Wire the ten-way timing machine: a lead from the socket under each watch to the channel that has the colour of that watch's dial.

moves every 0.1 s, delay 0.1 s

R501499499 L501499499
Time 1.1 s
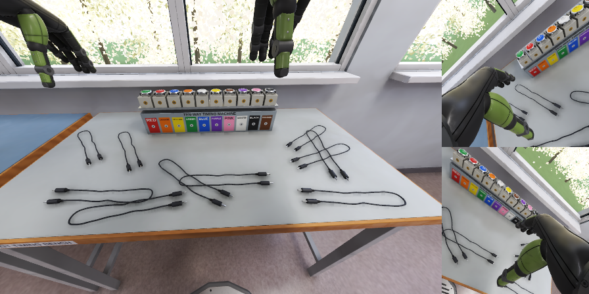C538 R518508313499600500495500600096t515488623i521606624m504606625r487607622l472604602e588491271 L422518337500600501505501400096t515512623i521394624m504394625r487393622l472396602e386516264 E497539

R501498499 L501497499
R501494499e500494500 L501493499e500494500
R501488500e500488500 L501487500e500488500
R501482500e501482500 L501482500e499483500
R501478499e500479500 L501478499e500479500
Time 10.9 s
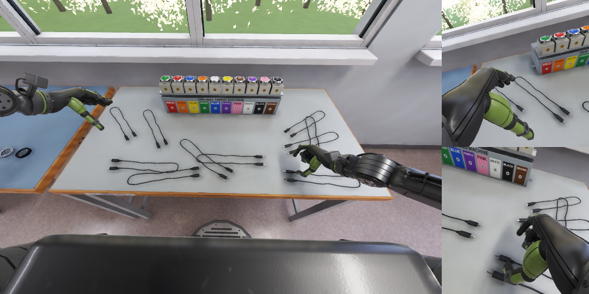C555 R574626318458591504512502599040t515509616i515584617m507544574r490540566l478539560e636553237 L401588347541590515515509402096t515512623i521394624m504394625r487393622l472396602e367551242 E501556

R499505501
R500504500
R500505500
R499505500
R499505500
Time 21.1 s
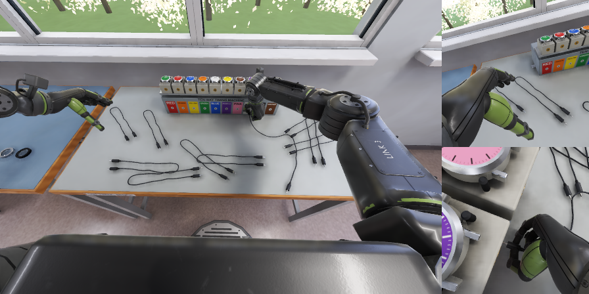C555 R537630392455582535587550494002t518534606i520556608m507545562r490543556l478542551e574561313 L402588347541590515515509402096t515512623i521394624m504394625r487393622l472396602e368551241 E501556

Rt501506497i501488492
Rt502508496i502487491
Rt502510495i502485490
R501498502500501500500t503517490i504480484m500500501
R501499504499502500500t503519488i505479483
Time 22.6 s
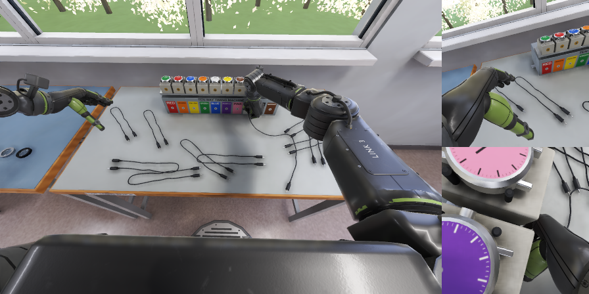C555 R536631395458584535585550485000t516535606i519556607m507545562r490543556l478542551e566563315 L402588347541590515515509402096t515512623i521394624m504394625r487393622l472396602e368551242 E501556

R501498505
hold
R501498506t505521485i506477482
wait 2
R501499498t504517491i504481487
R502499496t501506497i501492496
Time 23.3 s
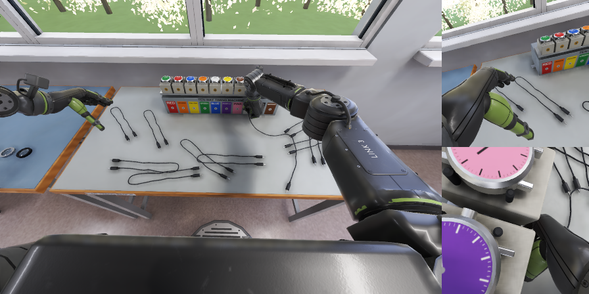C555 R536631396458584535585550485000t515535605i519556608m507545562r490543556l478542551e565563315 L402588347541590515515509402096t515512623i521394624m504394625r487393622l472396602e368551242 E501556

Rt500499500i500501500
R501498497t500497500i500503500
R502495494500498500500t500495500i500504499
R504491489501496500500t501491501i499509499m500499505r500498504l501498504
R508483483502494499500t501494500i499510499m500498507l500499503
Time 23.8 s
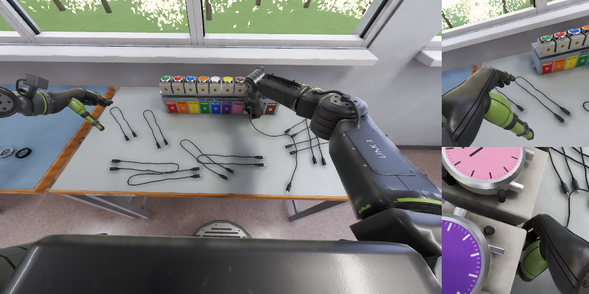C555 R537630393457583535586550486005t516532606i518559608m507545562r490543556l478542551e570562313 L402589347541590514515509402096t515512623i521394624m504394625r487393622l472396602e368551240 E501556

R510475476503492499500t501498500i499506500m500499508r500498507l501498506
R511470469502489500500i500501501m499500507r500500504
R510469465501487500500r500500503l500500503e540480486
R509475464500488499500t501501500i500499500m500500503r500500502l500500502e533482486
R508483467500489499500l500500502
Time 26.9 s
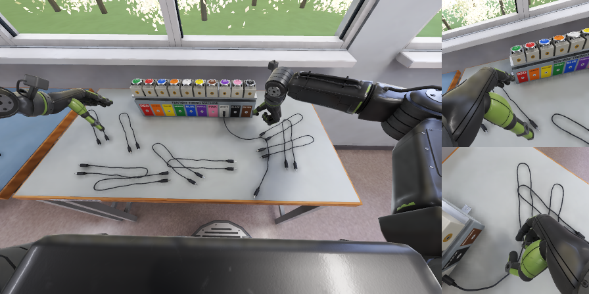C555 R543613369450583525587548513012t518528606i517566608m506544574r490540566l478539559e600551302 L401589347541590515515509402096t515512623i521394624m504394625r487393622l472396602e367551241 E501556

Li498500500m500512501r500507501l500501500
Li496500500m500543488r500533498l502518507
Li495500500m501559464r502562474l505549500
Lm502546454r502556453l507563475
Li498500500m502521464r503533451l505546453
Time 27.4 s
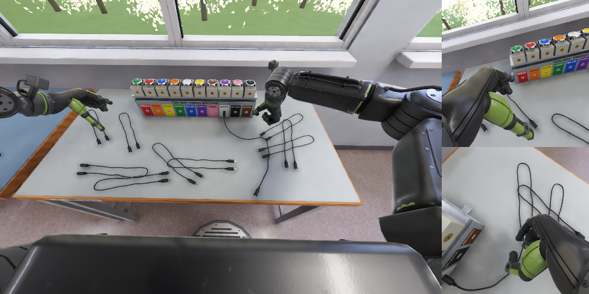C555 R543613369450583525587548513012t518528606i517566608m506544574r490540566l478539559e600551302 L401589347541590515515509402082t515512623i518394624m504435614r487428618l474416609e368551241 E501556

Lm501505484r502508471l503518460
Lm501502493l500501479
Lm500501495l501500496
R501498499500499500500t500499500 L504498498500501500500t500490501i499510501r500499496l501499496
R501496499501498499500 L508498496500503500500t500488501i499511501
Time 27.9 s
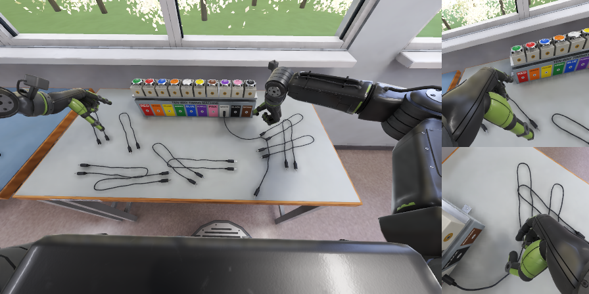C555 R543613369451583525587548513012t518528606i517566608m506544574r490540566l478539559e600551302 L401589347541590515515509402072t515512623i516395624m506457576r490461570l478462562e368551241 E501556

R502492499501495498500 L516499493499505500500t500487501i500513501l500499498
R504488498502491496500 L527499489499508500500t500490497i500512491
R506484497503488495500 L538500486498510500500t500492495i500506497
R508482497504485494500 L546501483498511500500t500494493i500505492
R510481496504483493500 L550501481498511500500t500497494
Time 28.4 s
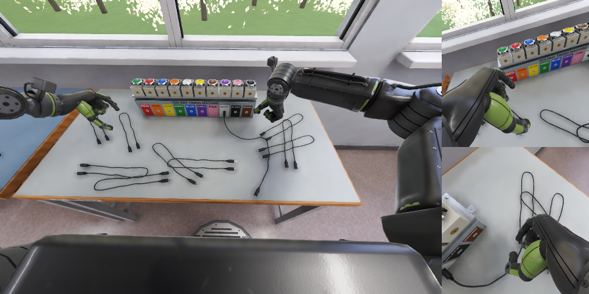C555 R544609368452585521587543525013t518528606i517566608m506544574r490540566l478539559e602548301 L412589343542590508504507400044t515495622i515414620m506457574r490460567l479461560e368551241 E501556

R513481494504483494500 L551502480499511500500t500497499i500504497
R516483493505484494500 L551504480499510500500t498500500i500500499
R519484492506484494500 L551506480498509500500t497499499
R522485490506483495500e523493478 L550508480498509500500t500500498
R526486489506483495500e525495474 L549510481499509500500t501500498
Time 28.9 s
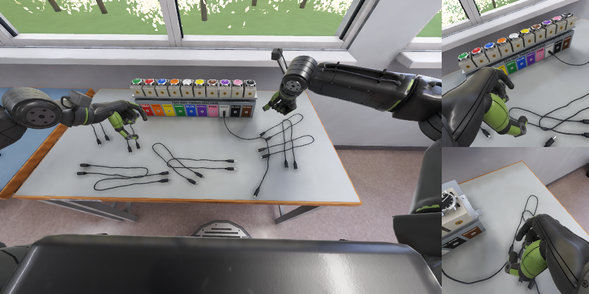C555 R551600365458589515579529554013t518527606i517566608m506544574r490540566l478539559e610544295 L439592332542591497485504401039t514491618i515416617m506457574r490460567l479461560e368550248 E501556

R529488488506484495500e526497470 L549513481499509500500
R532490486507484496500 L548517481498509500500e509497534
R535490485507483496500 L545521482498510500500
R539490484507483497500 L542525484499510501500
R541492482508484497500 L537533486499509501500
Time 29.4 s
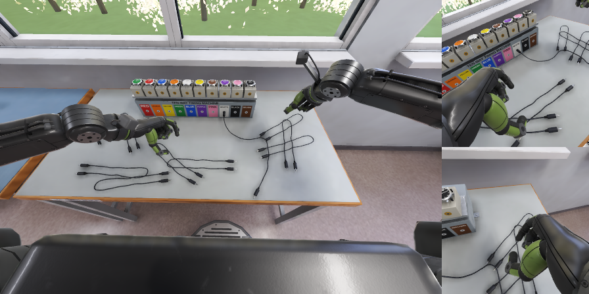C555 R567595359462591513560514578013t518527606i517566608m506544574r490540566l478539559e624543277 L464601322540591488468501405039t515491616i515416617m506457574r490460567l479461560e371549264 E501556

R544493481508484497500 L530539488499509500500
R546495480508484498500 L521542491499509500500e515515527
R548496479508484499500 L513540494499507500500
R546497480507485499500 L507533496500504500500
R541497482506487499500 L502524497500502500500
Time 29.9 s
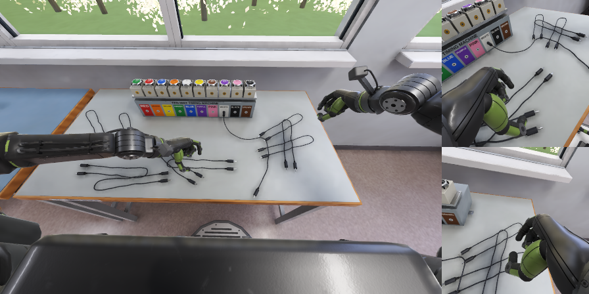C555 R591592349461591515535499594013t518527606i517566608m506544574r490540566l478539559e634548249 L478621316537591479453499412039t515491616i515416617m506457574r490460567l479461560e379556280 E501556

R532498486505490499500 L499513499
R522499490504494499500 L498505500
R512499494502496499500
R504499497
hold
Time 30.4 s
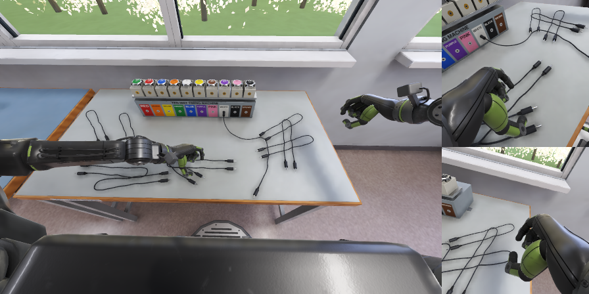C555 R606591343460590517521491597013t518527606i517566608m506544574r490540566l478539559e635551236 L479628316536591478451498413039t515491616i515416617m506457574r490460567l479461560e380560282 E501556

hold
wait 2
R498499498
R497499498 L499499499
hold
hold
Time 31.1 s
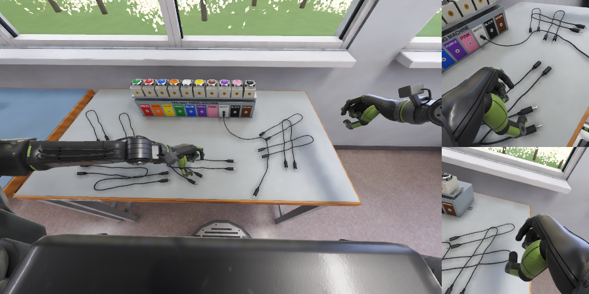C555 R606591342460590516519491598013t518527606i517566608m506544574r490540566l478539559e635551236 L479628316536591478451498413039t515491616i515416617m506457574r490460567l479461560e380559282 E501556

L499499499
hold
L499500499
L500501499
L501502499500501500500
L502503499
L502504500
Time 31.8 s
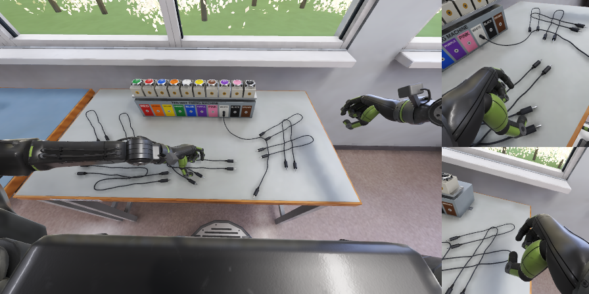C555 R606591342460590516520491598013t518527606i517566608m506544574r490540566l478539559e635551236 L479629316536591478451498413039t515491616i515416617m506457574r490460567l479461560e380560282 E501556

L502504500500501500500
L501504499
L501504499
L501504499
L501504499500501500500
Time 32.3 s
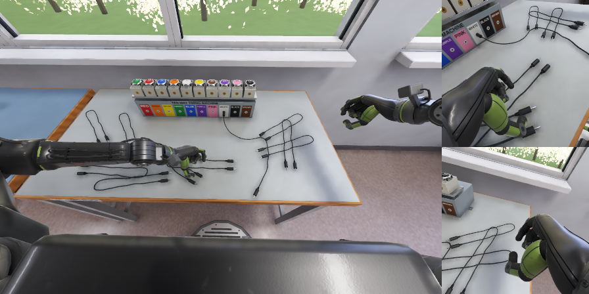C555 R606591342460590516520491598013t518527606i517566608m506544574r490540566l478539559e635551236 L480631316536591477450498414039t515491616i515416617m506457574r490460567l479461560e382561284 E501556

L501504500
L500505500
L499505499
L499504499
L500504499
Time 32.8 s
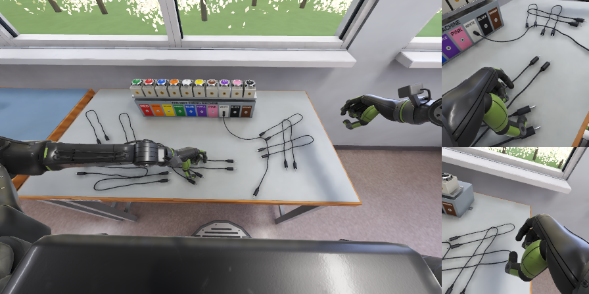C555 R606591342460590516520491598013t518527606i517566608m506544574r490540566l478539559e635551236 L481634316535591477449498414039t515491616i515416617m506457574r490460567l479461560e383563284 E501556

L500504500
L500505500
L500505500
L499504500
L499504501
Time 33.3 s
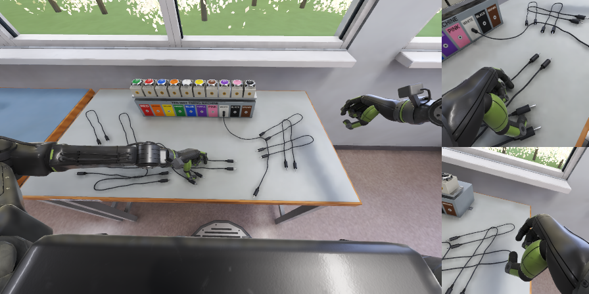C555 R606591342460590516520491598013t518527606i517566608m506544574r490540566l478539559e635551236 L481637317535591477449498414039t515491616i515416617m506457574r490460567l479461560e383565285 E501556

L499505500
L499499498
Li499498501
L499499499
hold
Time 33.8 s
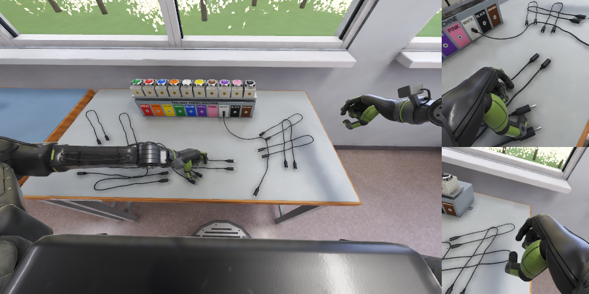C555 R606591343460590516520491598013t518527606i517566608m506544574r490540566l478539559e635551236 L481637317536591477449498414040t515491616i515416616m506457574r490460567l479461560e383565285 E501556

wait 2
L501502500t501496495i501506491
L502505501t502488491i502511491
L502505500t502488491i502511492
L501503499t501490495i501510498
L500503498t501492498i501512500
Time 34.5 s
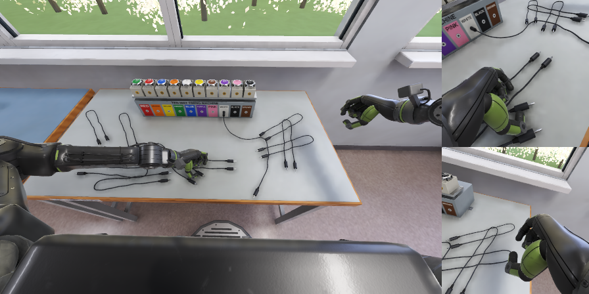C555 R606592342460590516520491598013t518527606i517566608m506544574r490540566l478539559e635551236 L482639317536591477449498414025t516481608i517426608m506457574r490460567l479461560e384567286 E501556

L500502498t501491499i501512500
L499501498t501493500i501505500
L498502497t500494500i500505500
L498502497t500494500i500503500
L498502496t500498500i500502500
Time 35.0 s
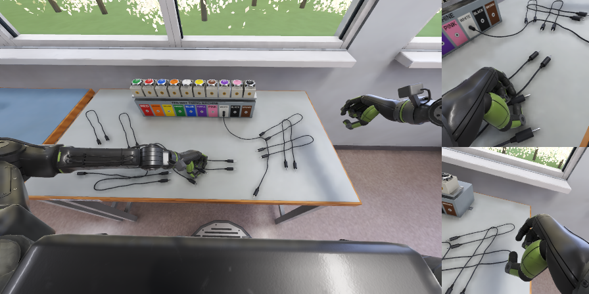C555 R606591342460590516520491598013t518527606i517566608m506544574r490540566l478539559e635551236 L482640317536591477449498414008t518470606i518438608m506457574r490460567l479461560e384568285 E501556

L497503496t500497498i501508497m500499498r500500498l500500498
L497503496t501491494i503515493m500500497r500500497
L497502496t501487492i503517491m500500497l501500497
L497502496t502486493i503516491m500500497r500500497
L498502496i503516491m500500497r500500497l501499497
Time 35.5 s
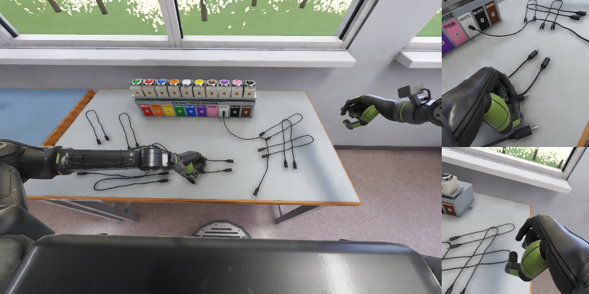C555 R606591342460590516520491598013t518527606i517566608m506544574r490540566l478539559e635551236 L482641316536591477449499414001t518466604i519443607m506457571r490460564l479461558e384568285 E501556

Lm500500497r500500497
Lt502487494i503517491m500500497r500500497l500500498
Lt501486493m500500497r500500497l500500498
hold
Li504517490m500500497r500499497l500499498
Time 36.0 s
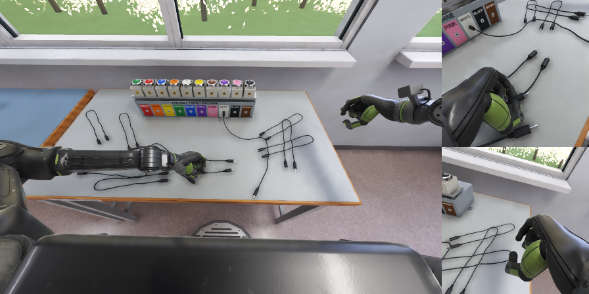C555 R606592343460590516520491598013t518527606i517566608m506544574r490540566l478539559e635551236 L482640316536591478449499414000t519465605i519444608m506457567r491460560l479460554e384568284 E501556

L498501498
L498495498
L499487499t501485492i504518489m500499499r499499499l500499499
L500478501500497501500t501486493i503517490r499499499l500499499
L500475504499494501500t501490496i503513493m500499499
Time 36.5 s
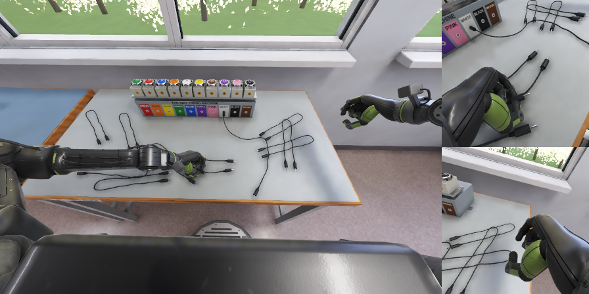C555 R606592342460590516520491598013t518527606i517566608m506544574r490540566l478539559e635551236 L482638315536591477449498414000t518465605i518444609m506456564r490459557l479459552e383567284 E501556

L501477508498490501500t500493497i502511494m500499499r500499499l500499499
L502482511497487502500
L502487514496484502500r500499499e507498510
L502491515496482502500e509500512
L501494516496482502500
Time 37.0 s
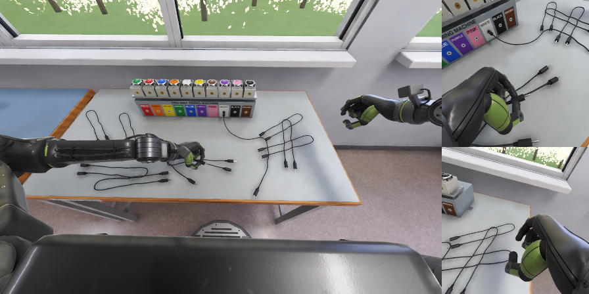C555 R606591343460590516520491598013t518527606i517566608m506544574r490540566l478539559e635551236 L483628321537591480468493406001t518466606i518444610m506455562r490458556l478458551e384564286 E501556

L501495516496481501500
L502495516496481501500
L502496516496481501500
L501496516496481501500
L501496516496482500500
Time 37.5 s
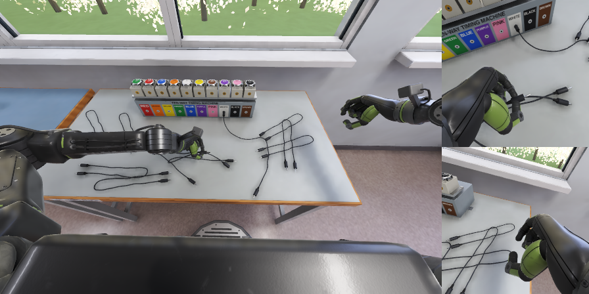C555 R606591342460590516520491598013t518527606i517566608m506544574r490540566l478539559e635551236 L484625329541590486499485401001t517466606i518444610m506455562r490457556l478458551e390566293 E501556

L502496517496482500500e515500514
L502497517496481500500e515500514
L501498517496481499500e516500513
L501499516496481499500e515503511
L501498516496481499500e516504511
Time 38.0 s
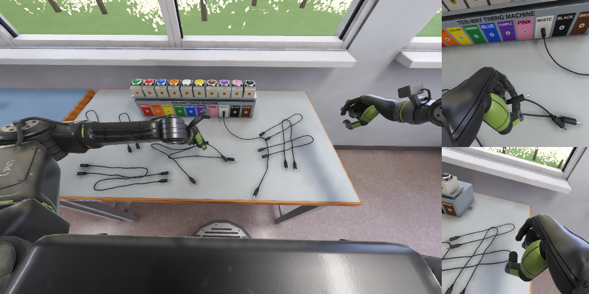C555 R606592342460590516520491598013t518527606i517566608m506544574r490540566l478539559e635551236 L485624340545589494535476410001t517466606i518444610m506455562r490457556l478458551e398567300 E501556

L502498516497482498500e516504510
L502499517497482498500e516503510
L502500517497481498500
L501501517497481497500
L501501517497481497500
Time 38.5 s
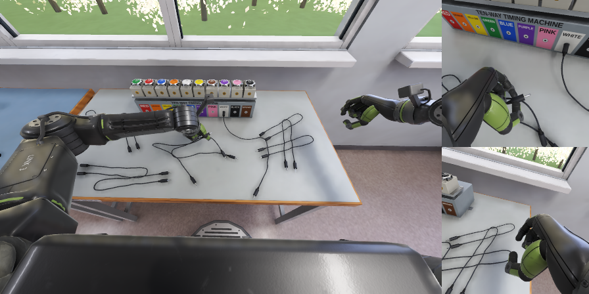C555 R606591342460590516520491598013t518527606i517566608m506544574r490540566l478539559e635551236 L487624350548587504563469429001t517466606i518444610m506455562r490457556l478458551e407569305 E501556

L501500517497481497500
L502501517497482497500
L502502517498482497500
L502503517498481496500e518502507
L502503517499481496500
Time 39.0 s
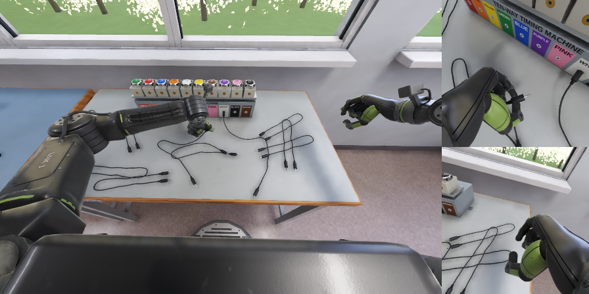C555 R606591342460590516520491598013t518527606i517566608m506544574r490540566l478539559e635551236 L488625360550585516581461456001t517466606i518444609m506455562r490457556l478458551e415572308 E501556

L502502518499481496500
L502504518499482496500
L502504518499482496500
L502505518500485496500
L501505518500488497500
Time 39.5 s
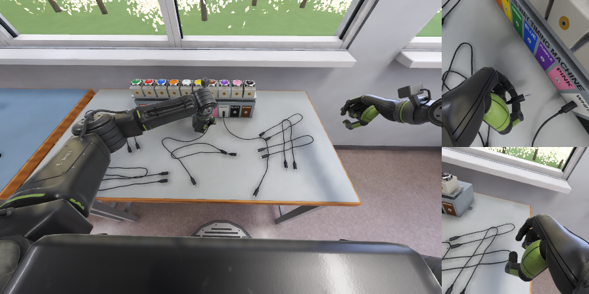C555 R606592342460590516520491598013t518527606i517566608m506544574r490540566l478539559e635551236 L490628370548582531588454487001t517466606i518444609m506455562r490457556l478458551e425574311 E501556

L500504514500493498500
L500503510500496499500
hold
hold
hold
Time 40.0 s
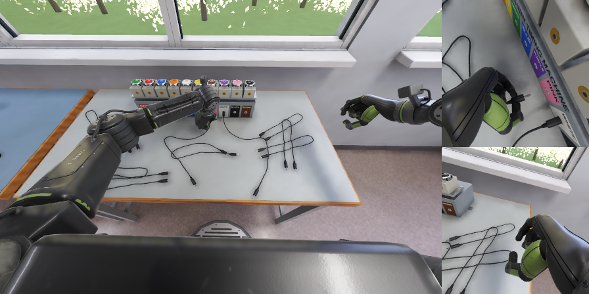C555 R606592342460590516520491598013t518527606i517566608m506544574r490540566l478539559e635551235 L491630377546581536587451499001t517466606i518444609m506455562r490457556l478458551e431575312 E501556

hold
L500499502
L501500506501499500500
L502500509501498500500
L503500510501498499500
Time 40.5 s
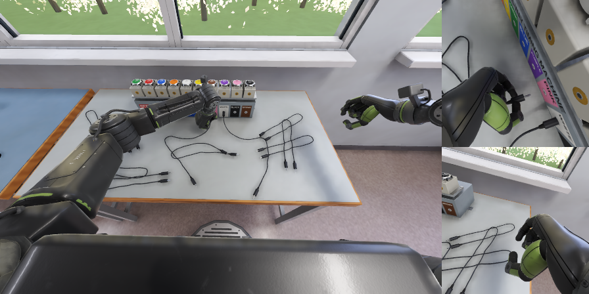C555 R606592342460590516520491598013t518527606i517566608m506544574r490540566l478539559e635551236 L491630379546581537587451499001t517466606i518444609m506455562r490457556l478458551e432575312 E501556

L503500511
L501500510500499500500
L501499508500499500500
L500499506
L500499505
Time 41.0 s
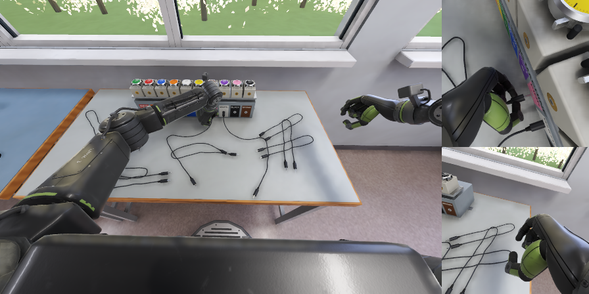C555 R606592342460590516520491598013t518527606i517566608m506544574r490540566l478539559e635551235 L492631385546580539587450501001t517466606i518444609m506455562r490457556l478458551e438575313 E501556

L499499504
L499499503
L499498503
Lt502490495i503513492
Lt502489494i503514491
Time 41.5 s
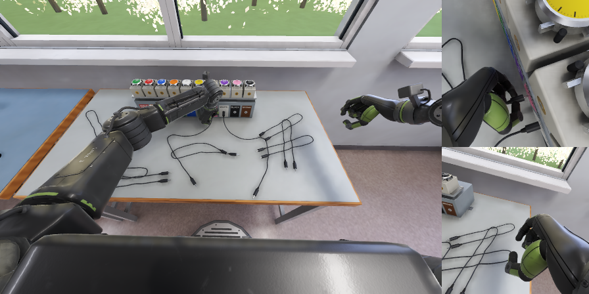C555 R606591342460590516520491598013t518527606i517566608m506544574r490540566l478539559e635551236 L492631387546580538587450501001t517466606i518444609m506455562r490457556l478458551e440575314 E501556

Lt503487493i504516490
Lt503485492i504517489
Lt504481489i505521485m500500501l500501500
L499499504500498500500t505475483i507525479
L500499506499497500500t505474482i507526478
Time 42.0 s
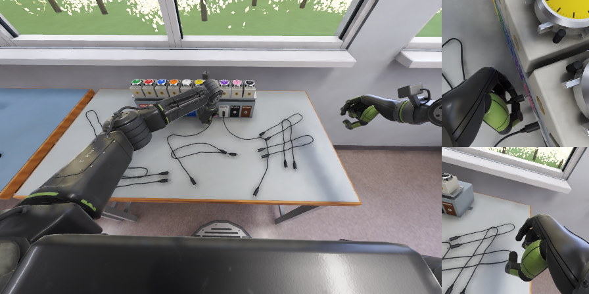C555 R606592342460590516520491598013t518527606i517566608m506544574r490540566l478539559e635551236 L492631387545580539587450501001t516466606i518445609m506455563r490457556l478458551e440575314 E501556

L500498506498496500500
L499498505498496500500
L499498506499496500500
L499499507499496500500
L498499507
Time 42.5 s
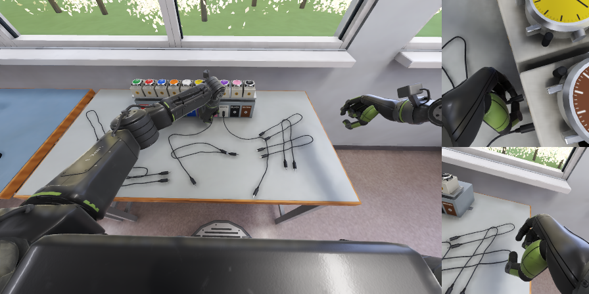C555 R606591343460590516520491598013t518527606i517566608m506544574r490540566l478539559e635551237 L493631389543582539587451508000t516465606i518444609m506455563r490457556l478458551e445574315 E501556

hold
L498498506
L499499505
L499498504
hold
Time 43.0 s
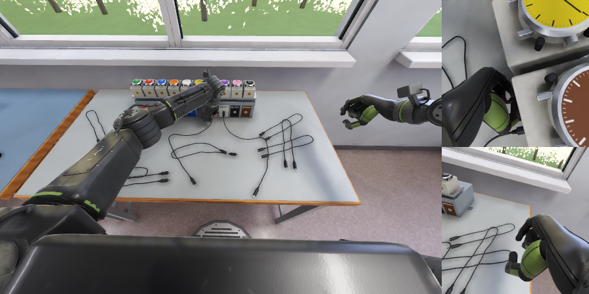C555 R606592343460590516520491598013t518527606i517566608m506544574r490540566l478539559e635551236 L493631390542582539586451510000t515465606i519445609m506455563r490457556l478458551e447573315 E501556

L499498505
hold
Li506526480
hold
hold
R494499503500499500500t498489501i498512500 L499499501t504486492i503515491
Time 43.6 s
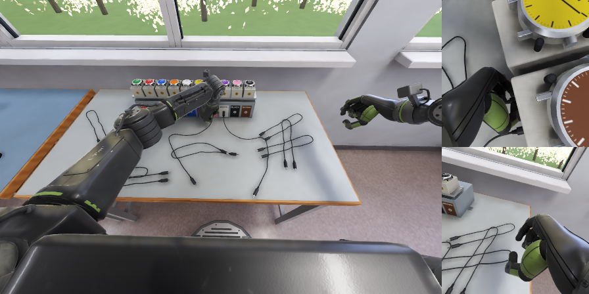C555 R606591343460590516520491598013t518527606i517566608m506544574r490540566l478539559e635551237 L493631391542582539586451510000t514465606i519444609m506455563r490457556l478458551e448573315 E501556

R487500506500497500500t496483509i497518509 L499498497t501500500i500501500
R477500512499495500500t497484509i498516509 L499499497t500502500i500498500
R468500515499492500500t498490507 L499498497t499505501i499497500
R460501518499490500500 L497495494500502500500t500510499i499490498m500501503r500501502l500501501
R455503521499488500500 L495491490501504500500t501503500i499496499m500501505
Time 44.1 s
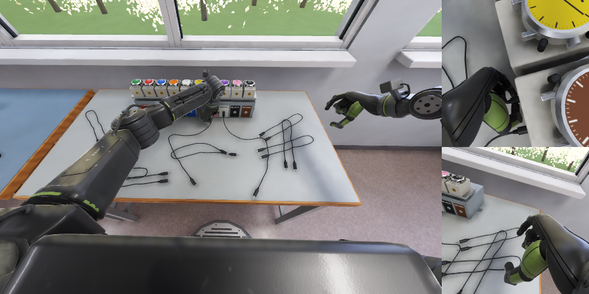C555 R595592348459590511510493599039t514510615i515584617m506544574r490540566l478539559e635550243 L492631389542582539586451510005t515468607i518441609m506455563r490457556l478458551e446573314 E501556

R453505522499487500500t501500500 L491483485502506500500t501504500i499492499m500501507r500502506l501502505
R453508522499486500500 L487474481502509501500t502500500i500497500m500500506r500501504l501501504
R454511522498485500500 L484464481502513503500m500500505l501502504
R456515521498484500500 L481459483502516505500m500500504r500500502l501500504
R459519520499484500500e478504544 L477457485502517506500r500500502e466476497
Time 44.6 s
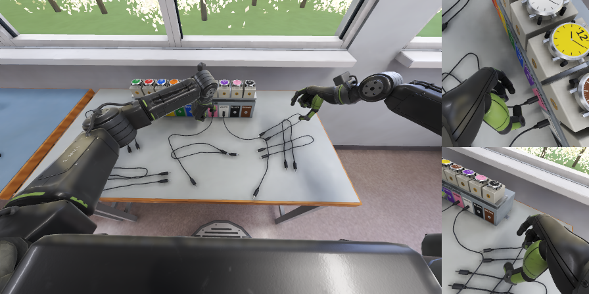C555 R571597360458591497484496599040t515509616i515584617m506544574r490540566l478539559e629549266 L487618381546582535588454493013t517473606i517433608m506456572r490459561l478461556e431571313 E501556

R463523518499483499500 L473459486502517506500r500500502l500499503
R468526516499483499500 L468462484502517507500r500500502l500500502
R473530513498483499500 L464466482502517507500r500500502
R480533510499483499500 L460470481503517506500r500500502
R485536507499483499500 L458474480503517506500r500500502
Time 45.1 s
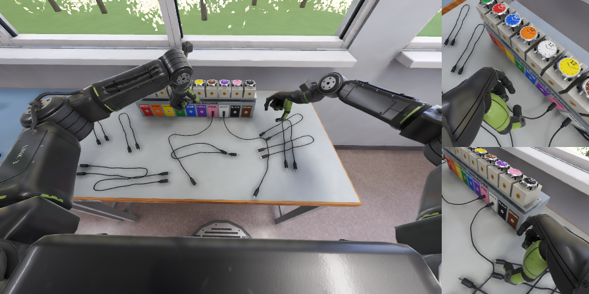C555 R554612368462591481454500589040t515509616i515584617m506544574r490540566l478539559e616556287 L471598372544586524587466463013t517473606i518433608m506456574r490459564l478461560e411560308 E501556

R490536503499486499500 L455478478504518506500
R493532501500490500500 L454482478504517506500e456488465
R497524500500495500500 L453485477504517505500
R500515499500498499500 L453487477504517505500
R501506499 L452491478505517504500
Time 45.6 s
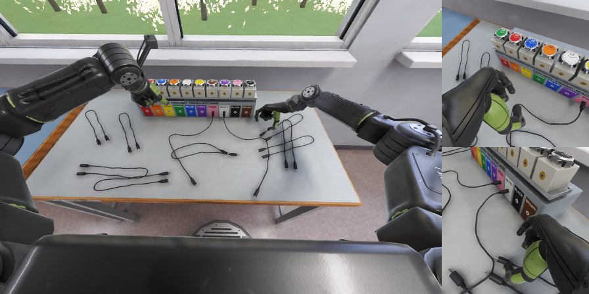C555 R551629370467590472438502578040t515509616i515584617m506544574r490540566l478539559e605567295 L446589360542589518573479435013t517473606i518433608m506456574r490459566l479461560e387555291 E501556

L453493479506517504500
L453496480506517504500
L454498482506517504500
L457501484506517504500
L460502486507518503500
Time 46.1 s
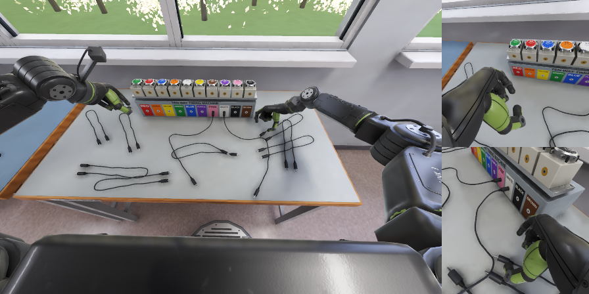C555 R551630370468591472438502578040t515509616i515584617m506544574r490540566l478539559e605568296 L421587351540591515550492414013t517473606i518433608m506456574r490459566l479461560e371553262 E501556

L464504489507518502500
L467506492507517502500
L473506495507515502500
L479505497506513501500
L487504499505510501500
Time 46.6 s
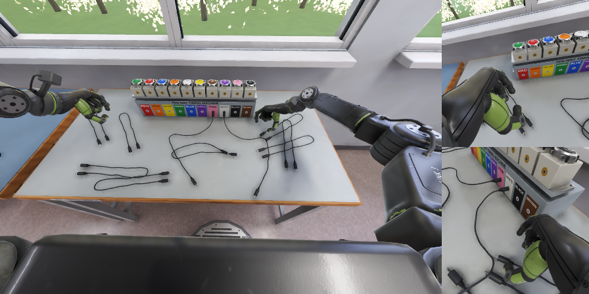C555 R551630370468591472438502578040t515509616i515584617m506544574r490540566l478539559e605568296 L404590347541590514523505403013t517473606i518433608m506456574r490459566l479461560e368549243 E501556

L493502500503506501500
L497500499
hold
hold
hold
L501499499
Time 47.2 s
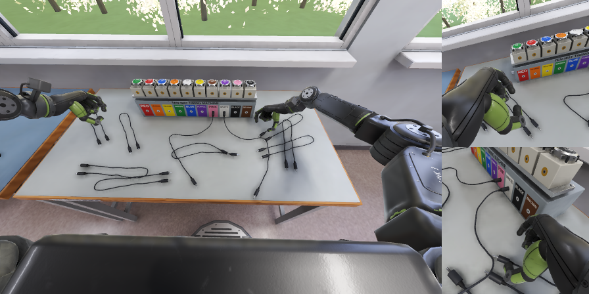C555 R551630370468591472438502578040t515509616i515584617m506544574r490540566l478539559e605568296 L400591347541590514515508402013t517473606i518433608m506456574r490459566l479461560e368549241 E501556

L502499499
R502499500 L503499499
L503499499
R502499499
hold
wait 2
